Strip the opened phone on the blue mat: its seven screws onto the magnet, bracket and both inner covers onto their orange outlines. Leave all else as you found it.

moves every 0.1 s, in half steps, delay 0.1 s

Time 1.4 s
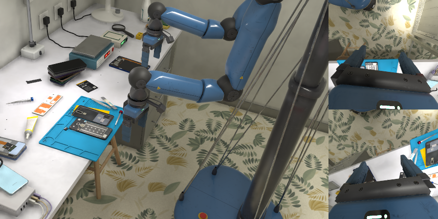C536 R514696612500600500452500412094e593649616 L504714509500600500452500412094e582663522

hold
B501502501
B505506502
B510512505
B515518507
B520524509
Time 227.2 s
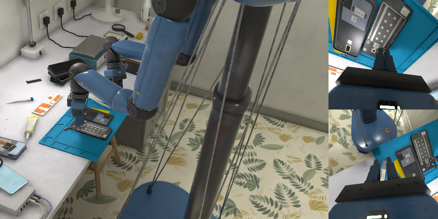C536 R483730581522588458448474419022e545666581 L449734539500600500513500401006e508665486

L500502500500388500500
L500502500500390500500
L500502500500390500500
L500502500500388500500
L500502500500388500500
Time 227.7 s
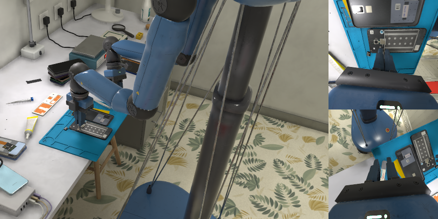C536 R483730581522588458448474419022e545666581 L449734539500600500592500461006e508665486

L500502500500390500500
L500502500500388500500
L500502500500396500500
L500502500500436500500
L500502500500476500500
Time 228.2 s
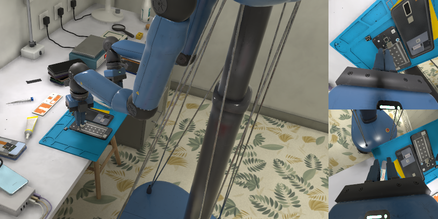C536 R483730581522588458448474419022e545666581 L449734539500600500584500555006e508665486

hold
hold
L500502500500500500510
L500502500500500500507
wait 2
L502502500500508500500
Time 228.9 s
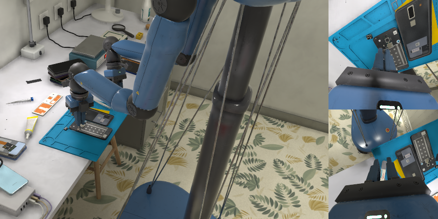C536 R483730581522588458448474419022e545666581 L449734539500600500581500559015e508665486

L502502500500548500500
L502502498500588500500
L500502498500606500500
L500502500500610500500
L500502500500612500500
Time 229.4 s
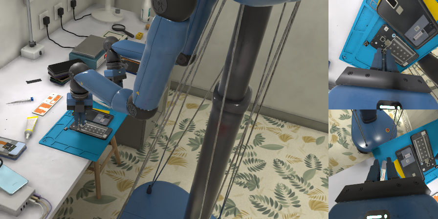C536 R483730581522588458448474419022e545666581 L449734539500600500600500508013e508665486

L502502500500612500500
L502502498500612500500
L500502498500610500500
L500502500500610498500
L500502500500612498500
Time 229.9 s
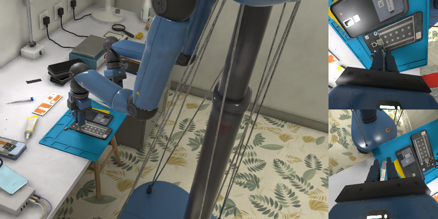C536 R483730581522588458448474419022e545666581 L449734539500600500557500418013e508665486

L500502500500612500500
L502502498500610500500
L502502498500610500500
L502502500500612500500
L500502500500612500500
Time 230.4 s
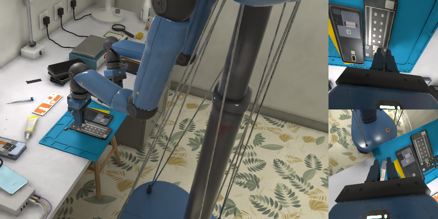C536 R483730581522588458448474419022e545666581 L449734539500600500457500410013e508665486

L500502500500610500500
L500502500500610500500
L502502498500610500500
L502502498500612500500
L500502500500612500500
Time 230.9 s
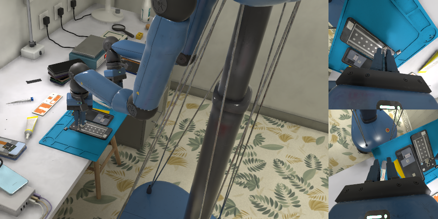C536 R483730581522588458448474419022e545666581 L449734539500600500400500502013e508665486

L500502500500610500500
L500502500500610500500
L500502500500610500500
L502502498500610500500
L502502498500610500500
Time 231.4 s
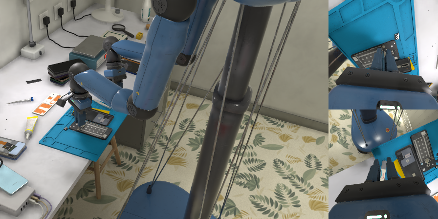C536 R483730581522588458448474419022e545666581 L449734539500600500443500582013e508665486

L500502500500612500500
L500502500500612500500
L500502500500602500500
L502502500500564500500
hold
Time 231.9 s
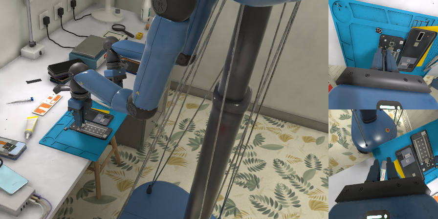C536 R483730581522588458448474419022e545666581 L449734539500600500540500592013e508665486

L500502498500504500500
L500502498500500500487
hold
hold
hold
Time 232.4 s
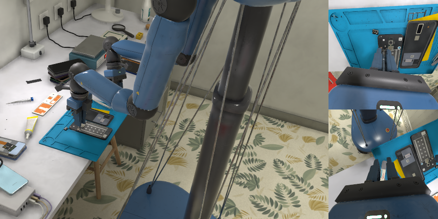C536 R483730581522588458448474419022e545666581 L449734539500600500549500587013e508665486

hold
hold
L502502500500492500500
L502502500500454500500
L502502500500412500500
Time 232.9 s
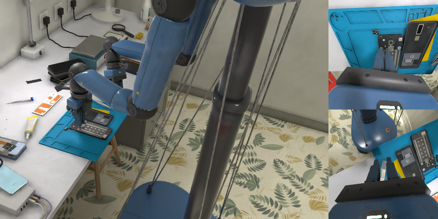C536 R483730581522588458448474419022e545666581 L449734539500600500547500588006e508665486

L500502500500392500500
L500502500500388500500
L500502500500388500500
L500502500500388500500
L502502500500390500500
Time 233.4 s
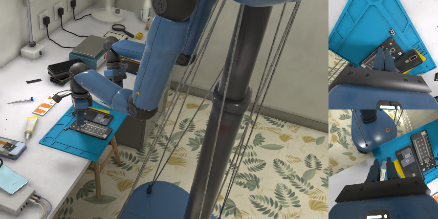C536 R483730581522588458448474419022e545666581 L449734539500600500456500590006e508665486

L502502500500388500500
L500502500500388500500
L500502500502388500500
L500502500502388500500
L500502500500390500500
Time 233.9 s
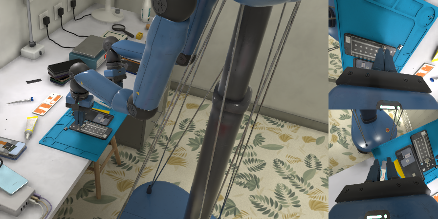C536 R483730581522588458448474419022e545666581 L449734539500600500400500508006e508665486

L500502502500390500500
L500502502500388500500
L500502500500388500500
L500502500502388500500
L500502500500388500500
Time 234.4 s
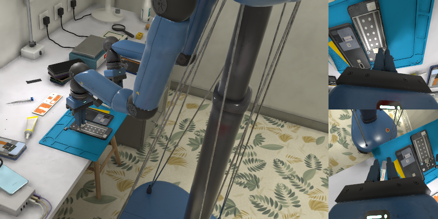C536 R483730581522588458448474419022e545666581 L449734539500600499443499418006e508665486

L500502500500388500500
L500502500500388500500
L500502500500388500500
L500502500500388500500
L500502500500390502500
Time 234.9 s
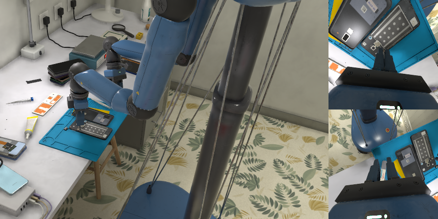C536 R483730581522588458448474419022e545666581 L449734539500600500543499410006e508665486

L500502500500388502500
L500502500500388500500
L500502500500388500500
L500502500500388500500
L500502500500388500500
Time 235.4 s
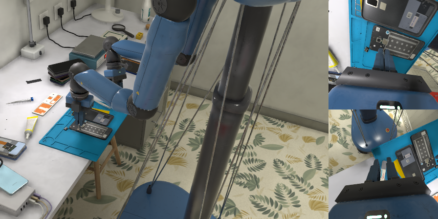C536 R483730581522588458448474419022e545666581 L449734539500600500600500502006e508665486

L500502500500396500500
L500502500500436500500
L500502500500476500500
hold
hold
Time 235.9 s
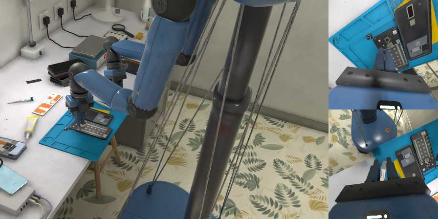C536 R483730581522588458448474419022e545666581 L449734539500600500582500558006e508665486

L500502500500500500510
L500502500500500500506
hold
hold
L502502500500506500500
L502502500500546500500
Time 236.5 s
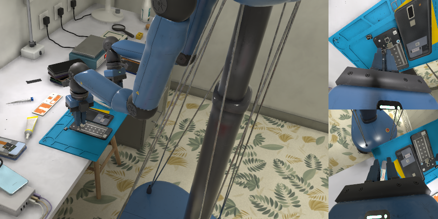C536 R483730581522588458448474419022e545666581 L449734539500600500582500558012e508665486

L500502498500588500500
L500502498500606500500
L502502500500610500500
L502502500500610500500
L500502500500610500500
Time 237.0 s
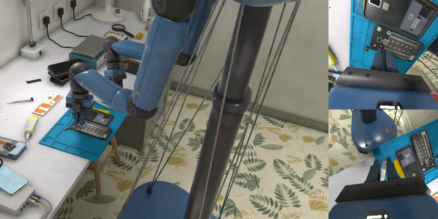C536 R483730581522588458448474419022e545666581 L449734539500600500597500476012e508665486

L500502498500610500500
L500502498500610498500
L500502500500610498500
L500502500500612500500
L502502500500610500500
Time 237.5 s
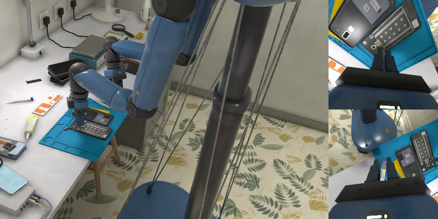C536 R483730581522588458448474419022e545666581 L449734539500600500528500404012e508665486

L502502500500610500500
L500502498500610500500
L500502498500610500500
L502502500500610500500
L502502500500610500500
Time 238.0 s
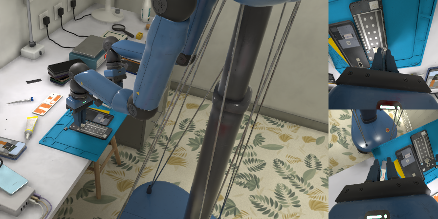C536 R483730581522588458448474419022e545666581 L449734539500600500431500427012e508665486

L500502500500610500500
L500502500500610500500
L500502500500610500500
L500502498500610500500
L500502498500610500500
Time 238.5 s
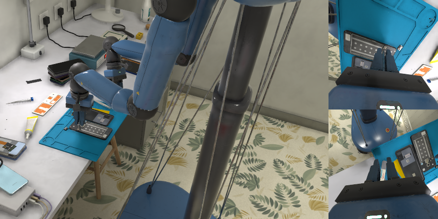C536 R483730581522588458448474419022e545666581 L449734539500600500406500533012e508665486

L502502500500610500500
L502502500500610500500
L500502500500610500500
L500502500500610500500
L500502498500610500500
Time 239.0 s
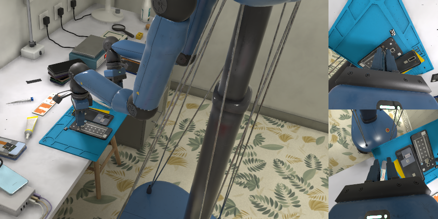C536 R483730581522588458448474419022e545666581 L449734539500600500471500596012e508665486

L500502498500610500500
L502502500500602500500
L502502500500564500500
hold
L500502500500504500500
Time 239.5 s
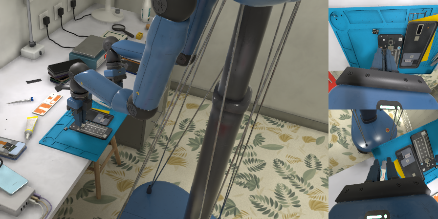C536 R483730581522588458448474419022e545666581 L449734539500600500549500587012e508665486

L500502500500500500487
hold
hold
hold
hold
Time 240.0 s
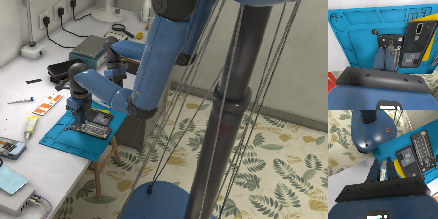C536 R483730581522588458448474419022e545666581 L449734539500600500550500587007e508665486

hold
L502502500500492500500
L502502500500452500500
L502502500500412500500
L502502500500392500500
L502502500500388500500
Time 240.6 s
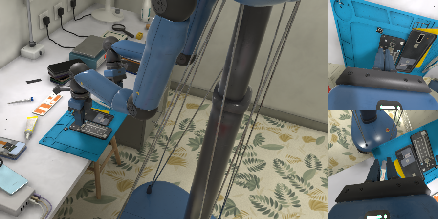C536 R483730581522588458448474419022e545666581 L449734539500600500508500600006e508665486

L502502500500388500500
L502502500502388500500
L502502500502388500500
L500502500500388498500
L500502500500388498500
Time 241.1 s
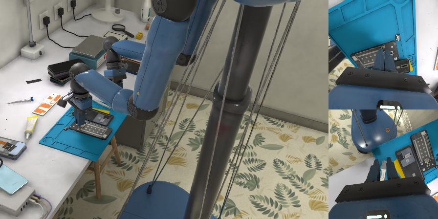C536 R483730581522588458448474419022e545666581 L449734539499600500424499565006e509665485

L500502500500388500500
L500502502500388500500
L500502502500388500500
L500502500502388500500
L500502500502388500500
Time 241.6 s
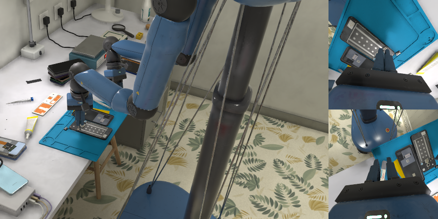C536 R483730581522588458448474419022e545666581 L449734539500600499406500467006e508665486

L500502500500388500500
L500502500500388500500
L500502500500388500500
L500502500500388500500
L500502500500388500500
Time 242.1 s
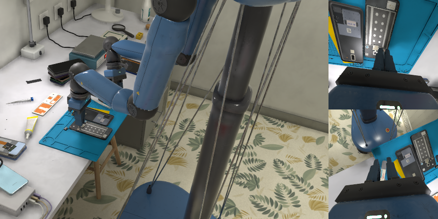C536 R483730581522588458448474419022e545666581 L449734539500600500481500402006e508665486

L500502500500388500500
L500502500500388500500
L500502500500388500500
L500502500500388500500
L500502500500388500500
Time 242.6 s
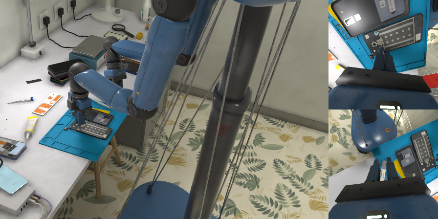C536 R483730581522588458448474419022e545666581 L449734539500600500582500442006e508665486

L500502500500388500500
L500502500500388500500
L500502500500388500500
L500502500500394500500
L500502500500434500500
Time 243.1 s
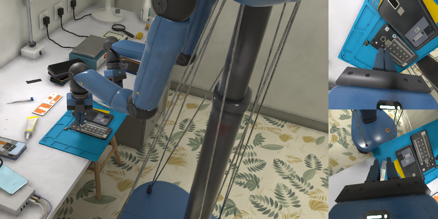C536 R483730581522588458448474419022e545666581 L449734539500600500595500532006e508665486

L500502500500476500500
hold
hold
L500502500500498500510
L500502500500498500506
hold
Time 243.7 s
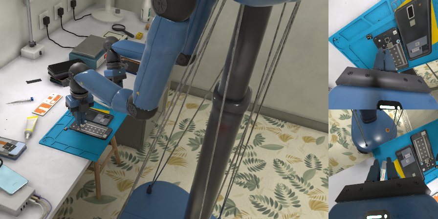C536 R483730581522588458448474419022e545666581 L449734539500600500581500558006e508665486

hold
L502502500500508500500
L502502500500546500500
L500502498500586500500
L500502498500606500500
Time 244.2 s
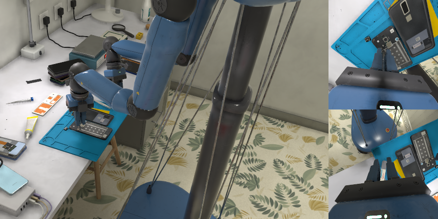C536 R483730581522588458448474419022e545666581 L449734539500600500593500537012e508665486

L500502500500610500500
L502502500500610500500
L502502500500610500500
L500502500500610500500
L500502500500610500500
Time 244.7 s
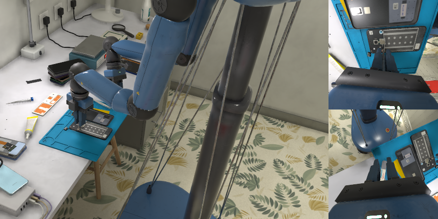C536 R483730581522588458448474419022e545666581 L449734539500600500579500439012e508665486

L500502498500610500500
L500502498498610500500
L502502500498610500500
L502502500500612500500
L500502498500610500500
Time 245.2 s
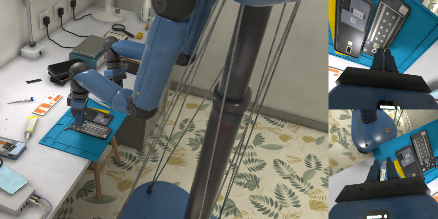C536 R483730581522588458448474419022e545666581 L449734539500600500487500401012e508665486

L500502498500610500500
L500502500500610500500
L500502500500610500500
L500502500498610500500
L500502500498610500500
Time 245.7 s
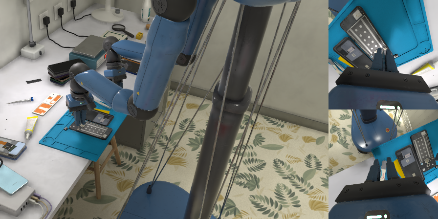C536 R483730581522588458448474419022e545666581 L449734539500600500408500462012e508665485

L502502500500610500500
L502502500500610500500
L500502498500610500500
L500502498500610500500
L500502500500610500500
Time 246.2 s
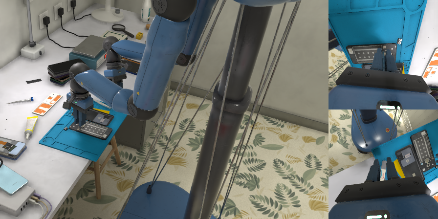C536 R483730581522588458448474419022e545666581 L449734539500600501427499569012e508665485

L500502500500610500500
L500502500500610500500
L502502500500610500500
L502502500500610500500
L500502500500602500500
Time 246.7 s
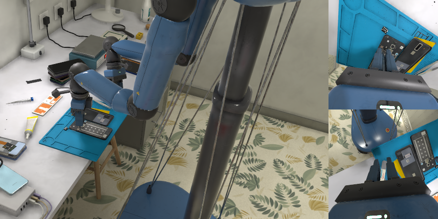C536 R483730581522588458448474419022e545666581 L449734539500600501513499599012e508665486

L500502498500564500500
hold
hold
L500502500500500500487
hold
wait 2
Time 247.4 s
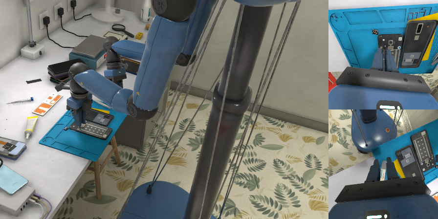C536 R483730581522588458448474419022e545666581 L449734539500600501550500587012e508665486

hold
hold
L502502500500490500500
L502502500500452500500
L500502500500412500500
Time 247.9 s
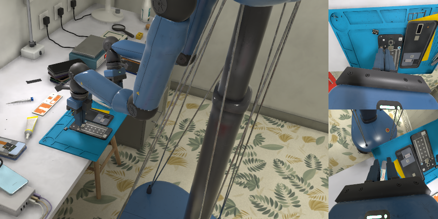C536 R483730581522588458448474419022e545666581 L449734539500600500548500588006e508665486

L500502500500392500500
L500502500500388500500
L500502500500388500500
L500502500500388500500
L500502500500388500500
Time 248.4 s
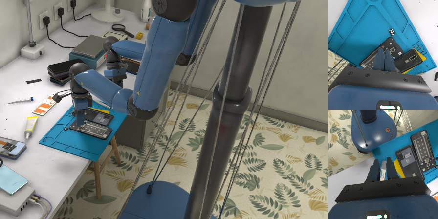C536 R483730581522588458448474419022e545666581 L449734539499600500457500590006e508665486

L500502500500388500500
L500502500500388500500
L500502500500388500500
L500502500500388500500
L500502500502388500500
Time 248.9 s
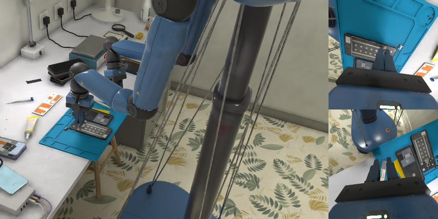C536 R483730581522588458448474419022e545666581 L449734539500600500400500508006e508665486

L500502500502388500500
L500502500500388500500
L500502500500386500500
L500502500500388500500
L500502500500388500500
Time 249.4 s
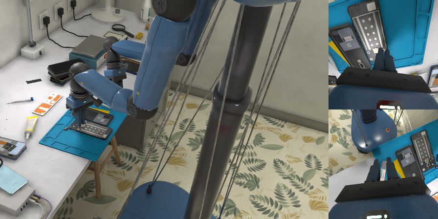C536 R483730581522588458448474419022e545666581 L449734539500600500443500418006e508665486

L500502500500388500500
L500502500500388500500
L500502500500388500500
L500502500500388500500
L500502500500388500500
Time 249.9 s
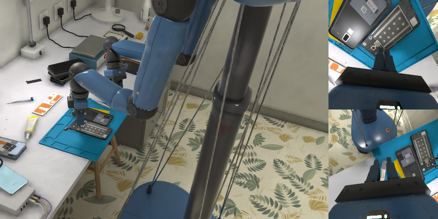C536 R483730581522588458448474419022e545666581 L449734539500600500542500409006e508665486

L500502500500388500500
L500502500500388500500
L500502500500388500500
L500502500500386500500
L500502500500386500500
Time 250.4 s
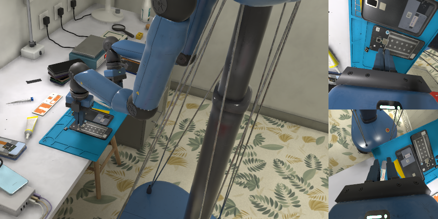C536 R483730581522588458448474419022e545666581 L449734539500600500600500491006e508665486

L500502500500396500500
L500502500500434500500
hold
hold
L502502500500498500500
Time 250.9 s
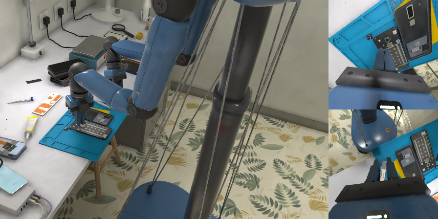C536 R483730581522588458448474419022e545666581 L449734539500600500582500558006e508665486

hold
hold
L500502500500498500510
L500502500500498500506
hold
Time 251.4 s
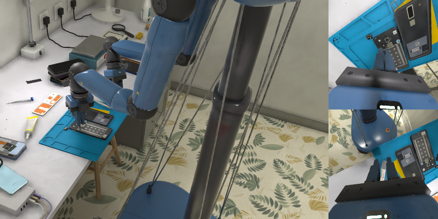C536 R483730581522588458448474419022e545666581 L449734539500600500581500558006e508665486

hold
hold
hold
L502502500500508500500
L502502498500546500500
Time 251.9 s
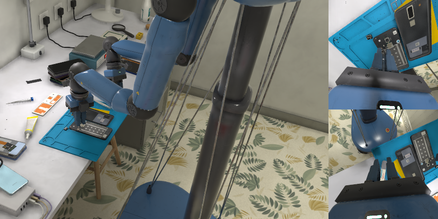C536 R483730581522588458448474419022e545666581 L449734539500600500581500558012e508665486

L500502498500586500500
L500502500500606500500
L500502500500610500500
L500502500500610500500
L502502500500610500500
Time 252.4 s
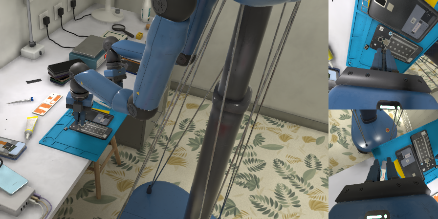C536 R483730581522588458448474419022e545666581 L449734539500600500599500486012e508665486

L502502500500610500500
L500502498500610500500
L500502498498610500500
L500502500498610500500
L500502500500610498500
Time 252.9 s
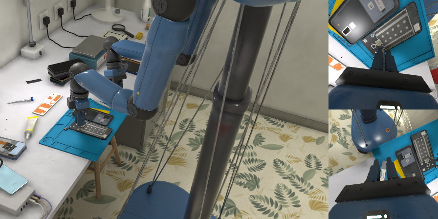C536 R483730581522588458448474419022e545666581 L449734539500600500538500407012e508665486

L502502500500610498500
L502502500500610500500
L500502498500610500500
L500502498500610500500
L500502500500610500500
